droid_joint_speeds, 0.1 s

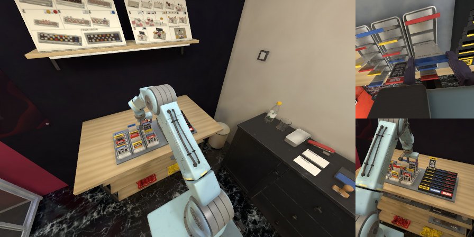R joints -4 47 8 81 -25 50 3, 687 88 146, 17 -1 -99, 0 -100 1, 58. Torso joints 583. Base. Camera 16 146 739, 67 -35 -65, -46 -89 0

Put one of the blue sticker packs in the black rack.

[0.25, -0.25, 0.05, -0.07, -0.02, 0.36, -0.40, 0.24, 0.000, 0.000, 0.000, 0.00]
